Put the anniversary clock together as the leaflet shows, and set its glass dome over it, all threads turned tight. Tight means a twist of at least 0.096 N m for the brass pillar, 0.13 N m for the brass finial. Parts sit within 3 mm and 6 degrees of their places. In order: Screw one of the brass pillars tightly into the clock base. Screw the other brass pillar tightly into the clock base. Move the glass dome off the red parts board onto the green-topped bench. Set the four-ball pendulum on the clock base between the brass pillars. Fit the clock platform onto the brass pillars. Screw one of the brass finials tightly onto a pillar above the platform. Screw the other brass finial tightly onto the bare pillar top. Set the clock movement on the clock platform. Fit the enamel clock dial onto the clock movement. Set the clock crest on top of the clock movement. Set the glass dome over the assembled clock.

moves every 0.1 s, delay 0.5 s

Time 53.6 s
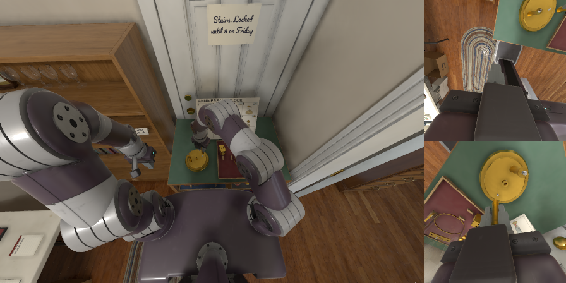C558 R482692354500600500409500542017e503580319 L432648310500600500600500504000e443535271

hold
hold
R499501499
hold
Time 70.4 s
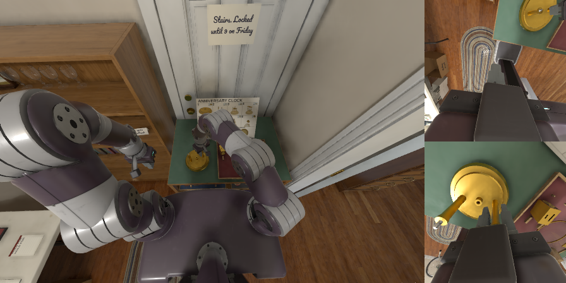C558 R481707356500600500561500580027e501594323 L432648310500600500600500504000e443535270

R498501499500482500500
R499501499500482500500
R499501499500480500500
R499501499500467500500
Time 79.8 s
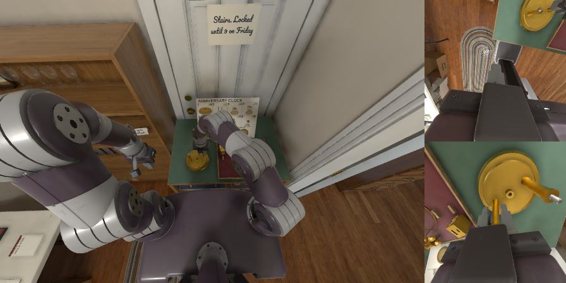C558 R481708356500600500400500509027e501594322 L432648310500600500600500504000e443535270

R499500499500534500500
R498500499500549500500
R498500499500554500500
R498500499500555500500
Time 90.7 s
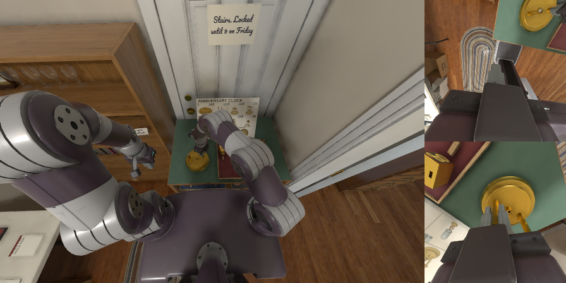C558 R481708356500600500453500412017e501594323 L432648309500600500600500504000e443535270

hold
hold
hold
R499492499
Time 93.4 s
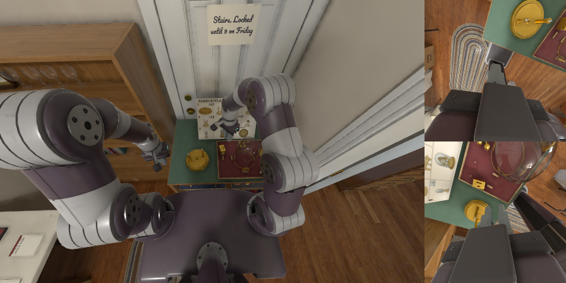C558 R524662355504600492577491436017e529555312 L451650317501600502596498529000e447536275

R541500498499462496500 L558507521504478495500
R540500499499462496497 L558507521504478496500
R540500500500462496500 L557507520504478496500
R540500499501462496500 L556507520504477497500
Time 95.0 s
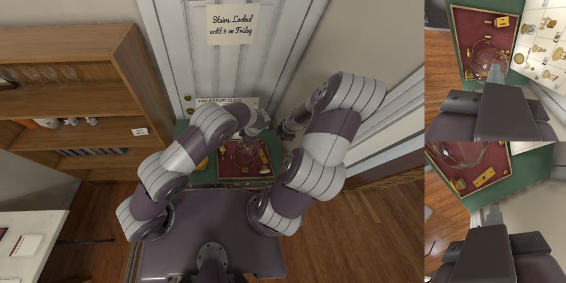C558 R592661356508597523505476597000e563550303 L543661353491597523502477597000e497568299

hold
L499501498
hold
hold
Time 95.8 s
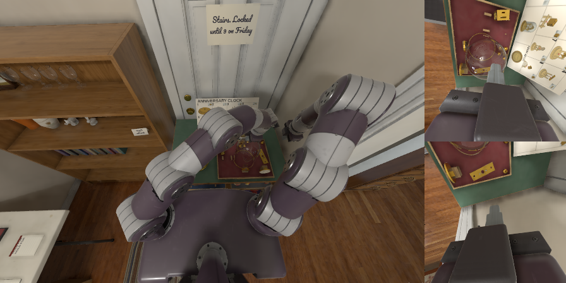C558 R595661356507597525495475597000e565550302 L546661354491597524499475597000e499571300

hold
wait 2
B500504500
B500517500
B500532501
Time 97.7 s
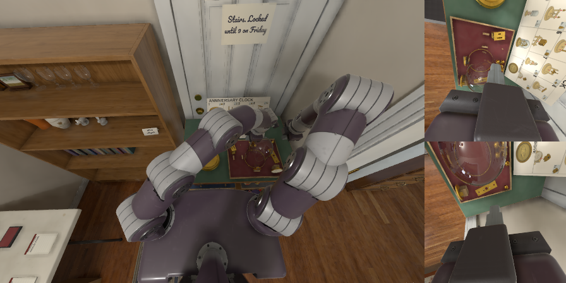C558 R593662358506597525495475597000e560550304 L544662355491597524499475597000e495571302

R498500499 L498501498
R495506499 L495507498
R495515499 L496516499
R497526499 L499528500
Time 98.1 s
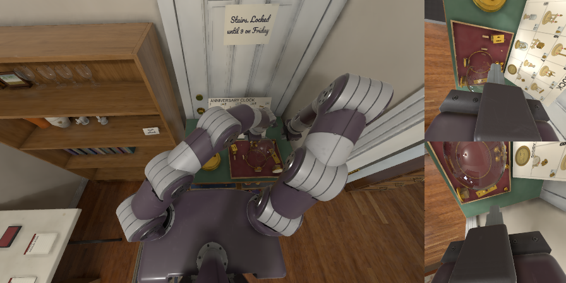C558 R594661358507597525495475597000e565551304 L545661355492597524499475597000e499571302

R499534500 L502536500
R500536500 L502538499
R499534498 L501535499501501499500
R497528498500501499500 L499529498
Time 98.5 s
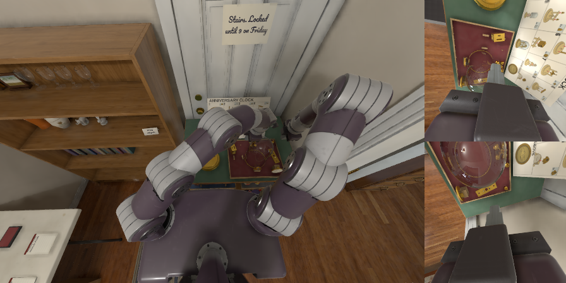C558 R594663358507597525495475597000e565552306 L545663356491597524499476597000e499573303

R496522499 L497523497
R496517499 L498518498
R495514499 L500515499
R495509500 L501511498
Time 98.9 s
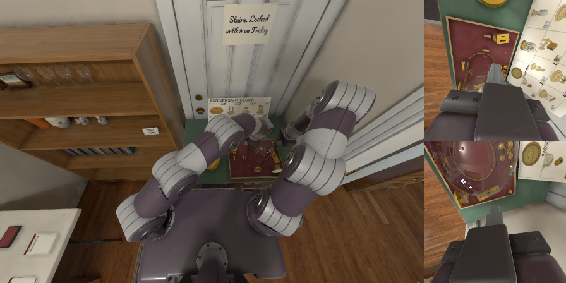C558 R594678357506597525495475597000e568562312 L546678356490597524499476597000e502584305

R494504500 L502505498
R495501500 L501501498
L498500498
hold
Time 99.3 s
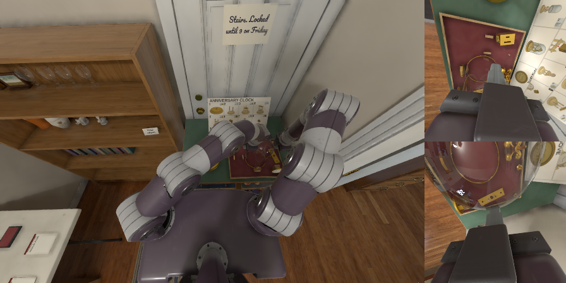C558 R593687357507597525495476597000e570569315 L547688356491597524499475597000e504590306

hold
hold
hold
L498500498
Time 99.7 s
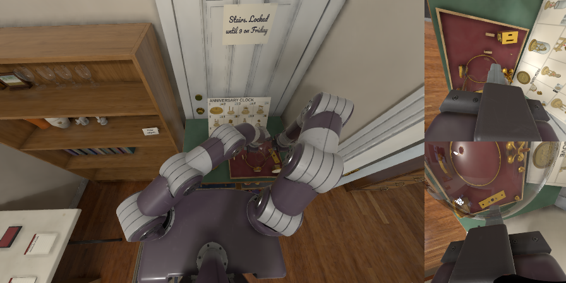C558 R592689357507597525495475597000e569570315 L549690356491597525499475597000e505592306

R498500501
hold
L497499499
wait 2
R497499499 L498500498
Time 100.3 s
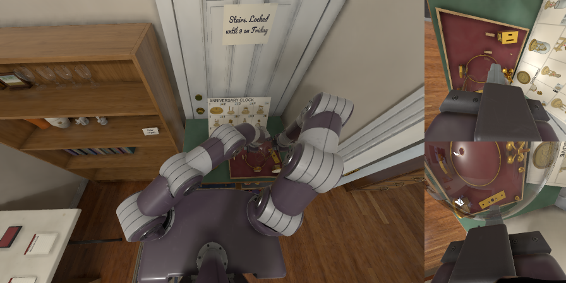C558 R592689357507597525495475597000e569570315 L549690356491597525499475597000e505592306

R495499499 L501500498
R492500500 L503500498
R490500500 L505500498
hold
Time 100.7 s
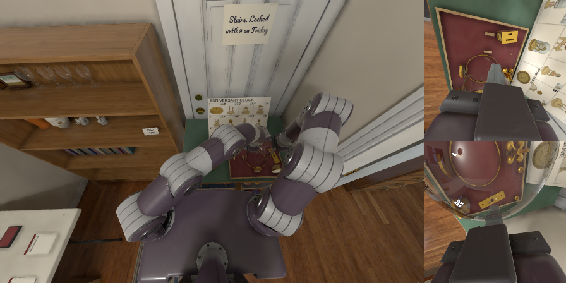C558 R592689357507597525495475597000e569570315 L549690356491597525499475597000e505592306

hold
R492501497
hold
hold
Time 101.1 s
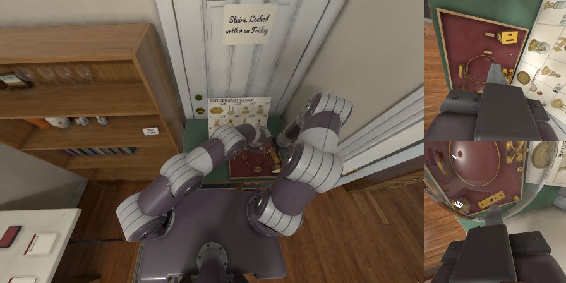C558 R592689358508596526496475597000e568570315 L549689356490597524499476597000e505593306

R491494498 L505494498
R491486498 L505486498
R491476499 L506474499
R490468498e504484488 L504464499
R487461500499499502500 L501456501
R482458501 L497452503
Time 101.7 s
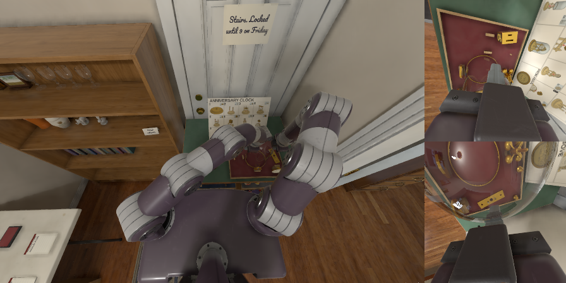C558 R592689358509596526496474597000e568570315 L549689356490596524499476597000e506593306

R471464507 L486458508
R459473512 L474468514
R451483515 L467478518
R448488517 L463483519
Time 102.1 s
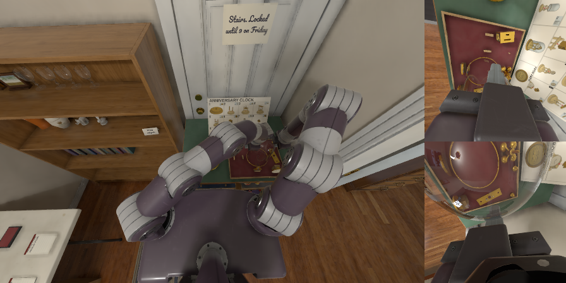C558 R591680358508596526496474596000e566562312 L548682355489597524500476597000e504587304

R447490517 L463485519
R447490515 L463485519
R448490515 L463485518
R448490515 L463485518
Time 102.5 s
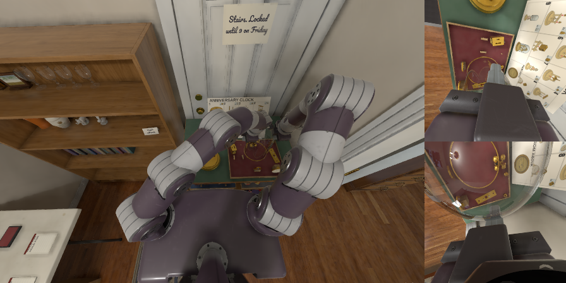C558 R583664361508596526495474596000e558552308 L541666359489597524500476597000e497574305

R447490516 L462487519
R447491517 L461488519
R446493517 L461489519
R446495517501499502500 L461491519
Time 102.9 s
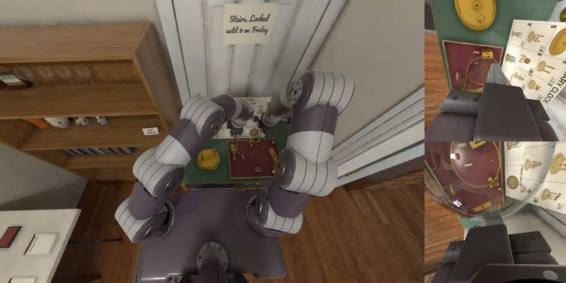C558 R563659369509596525493476597000e546550309 L521660367490597524500476597000e484564308

R446497517 L461494519
R447499517 L461497519
R446500517 L460498519
R446500518 L460498519
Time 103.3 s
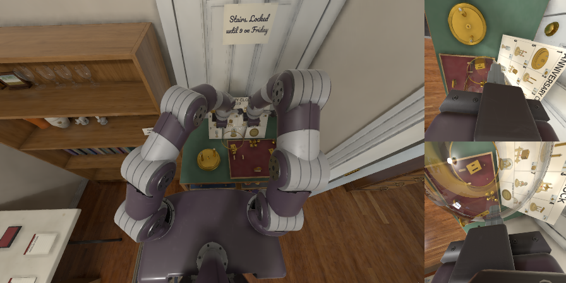C558 R547655375509597525496476597000e539551311 L505657373490597524499476597000e476561310

R446500518 L460499519
R446501518 L460499519
R447501518 L460499518
R449500517 L462499518
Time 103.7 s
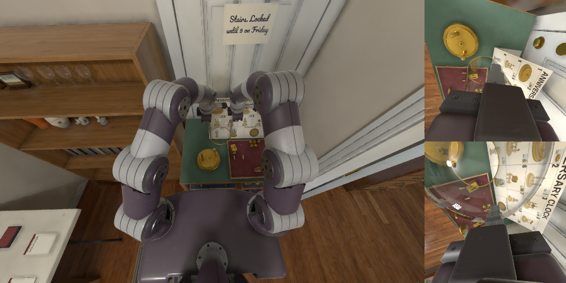C558 R528654383509596525496475597000e530555315 L486655381490597523499476597000e467560313

R454499515 L467500515
R460499513 L473499512
R469499509 L481499509
R477499505 L489499506
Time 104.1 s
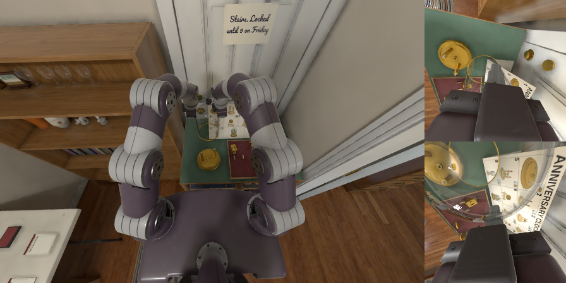C558 R507655391509597524496476597000e517566321 L465655389491597523499476597000e455562318

R484498502 L497499502
L502499500
hold
L504499500501500499500
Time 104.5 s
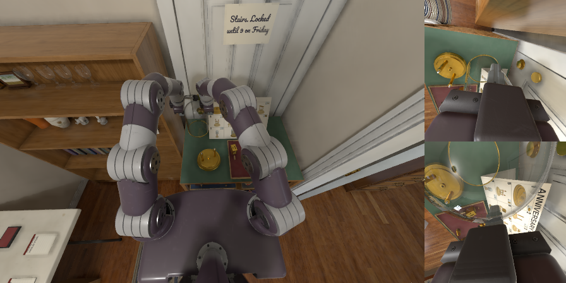C558 R493655397509597524496476597000e511575325 L451655395491597523499476597000e449565321

R491498501
hold
hold
hold
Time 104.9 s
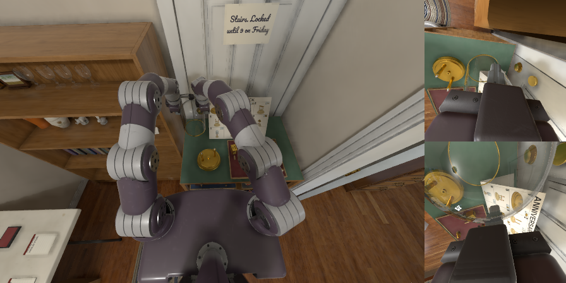C558 R490655398508597525496476597000e509576325 L448656396491597524499476597000e448565322

R491502498 L504504498
R491508497 L503510497
R491516497 L503517498
R491521498 L504522499
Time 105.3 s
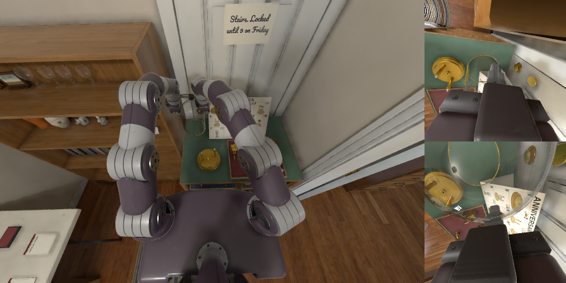C558 R489655398508597525496476597000e509576325 L448656396490597524499476597000e448566322

R492524499 L504526499
R492525500 L504527499
R492526500 L504527499
R492526499 L504527500
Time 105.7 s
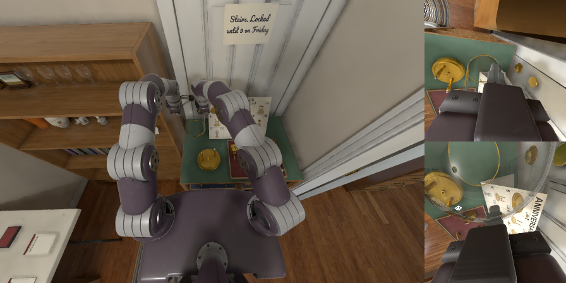C558 R489658398508596525496475597000e509578326 L447658396490597524499476597000e447567323

R492526499 L504527500
R492525499 L504527499
R492524500 L504524500
R492520500 L504522500
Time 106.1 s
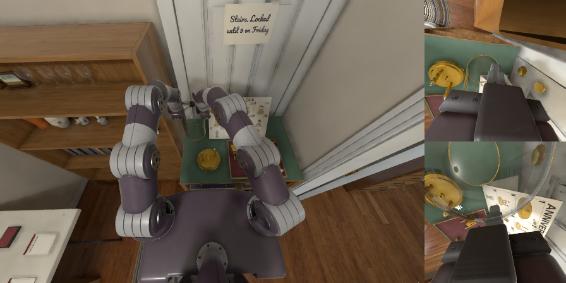C558 R489669397508597525496476597000e508584328 L447670396490597524499476597000e447574326

R492515500 L504516500
R492509500 L504510499
R492505500 L504506500
R492504500 L504506500
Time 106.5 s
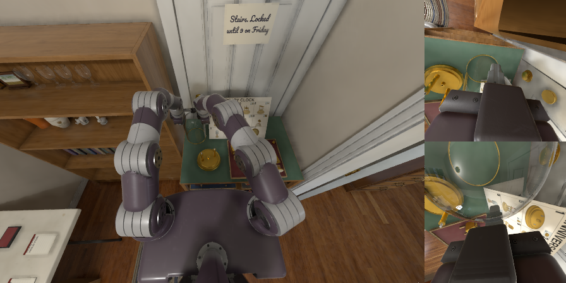C558 R489681397508597525496476597000e507591330 L447682396490597524499476597000e448581329

R492504502 L504505501
R492502503 L504503502
R492500502
L504499501
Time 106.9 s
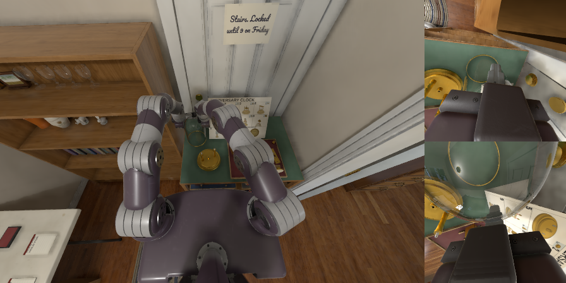C558 R489687397508597525496476597000e507595330 L447688395490597524499476597000e448584330

hold
hold
hold
R492499500 L504501500
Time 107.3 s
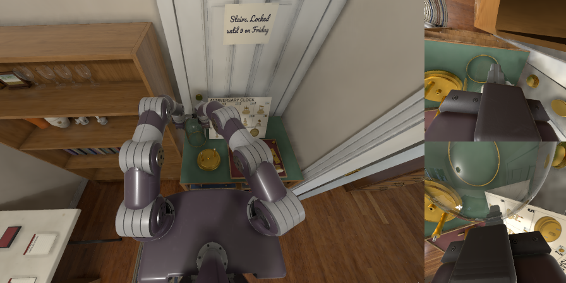C558 R489690398508597525496476597000e507597331 L447690396490597524499476597000e448587331

R492500500
L504501500
hold
R492498501
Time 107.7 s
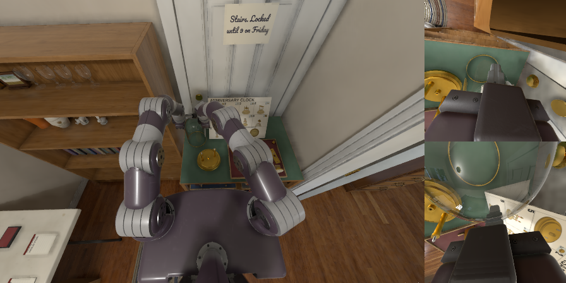C558 R489690398508597525496475597000e507597331 L447690396490597524499476597000e448587331

hold
hold
R492498500
hold
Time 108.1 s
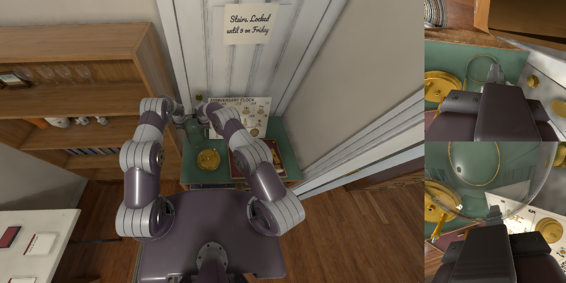C558 R489690398508597525496476597000e506598331 L447691396490597524499476597000e448587331

hold
R492499500 L504500500
R492500500 L504501500
hold
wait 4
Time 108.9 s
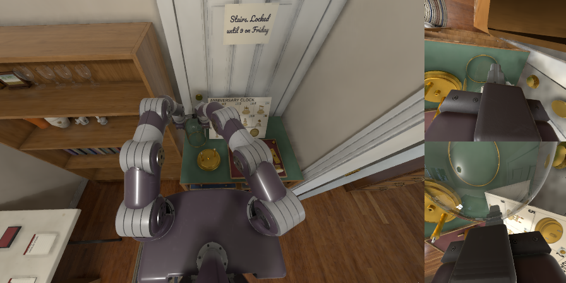C558 R489690398508596525496475597000e507598331 L447691396490597524499476597000e448588332

R496501500 L502501500
R499500500 L498500500
R507500500 L492500499
R514499500500500500510 L486499498500500499510
R516496497500500500507 L484496496500500499507
R514491495500500500510 L486491494500500500512
R510481488 L489481488
R506471482500500500519 L493471481500500500531
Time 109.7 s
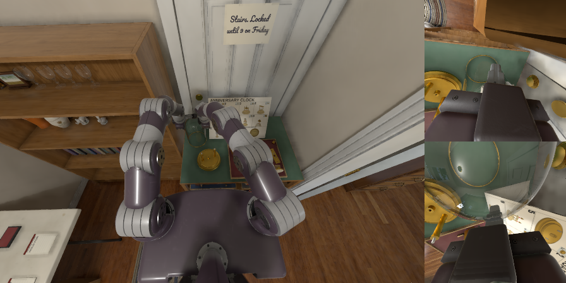C558 R489690398507596525495475597000e507598331 L447691397491597524499475597000e448588332

R504464478 L495465477
R504461475499500499518 L495462475500500499518
R504462476 L495462476
R503464478499500500509 L495464478499500500508
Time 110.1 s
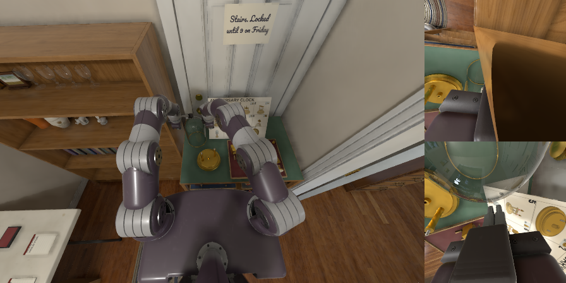C558 R496687397507596526496475597021e511589330 L441688395491597524499475597020e444582329

R502472482 L496472482
R501480487 L496481487
R499490494 L497491493
R498497498
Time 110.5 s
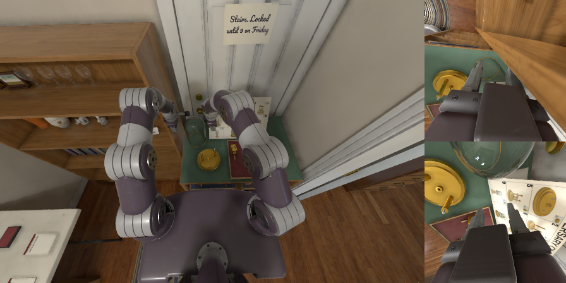C558 R499674389507596526495474596057e513575325 L440675387492596526499474597057e443570323

hold
hold
hold
hold
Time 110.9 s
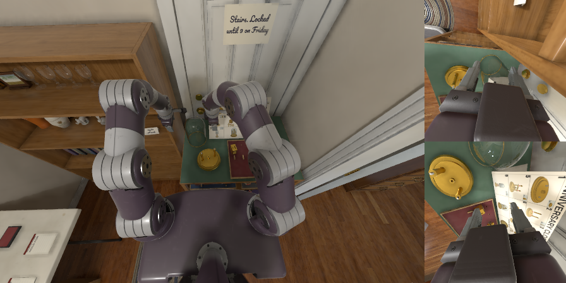C558 R501661382506596526495474597066e515563318 L439662380491596525499474597065e442559315

R498501498 L498500497
hold
L497501499
hold
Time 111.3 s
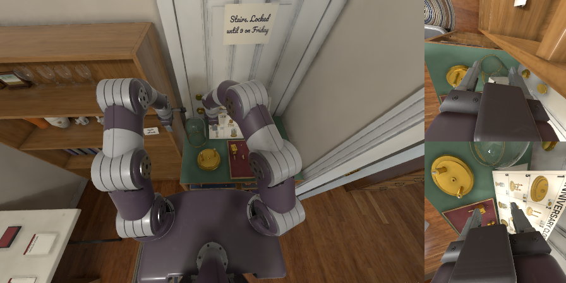C558 R501660381507597525495475597066e516563317 L439661379491597525499475597065e443558314

R499501499 L498501499
hold
B500496500
B501484499
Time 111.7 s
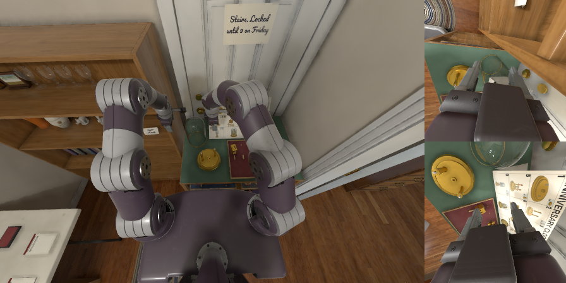C558 R501660381507597525495475597066e515563317 L439661379491596525499475597065e442558314

B502469498
B503460497
B503459497
B502468498
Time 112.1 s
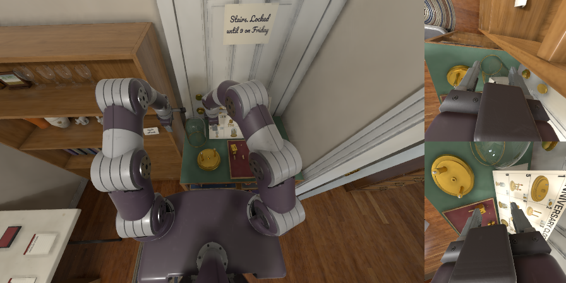C558 R501660381507597525495475597066e516563317 L439661379491597525499475597065e442558314

B501484499
hold
hold
hold
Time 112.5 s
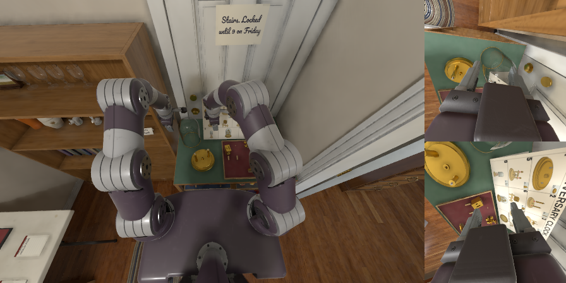C558 R502661381507597525496475597066e515562317 L440661379491597525499475597065e442558314

hold
hold
hold
hold
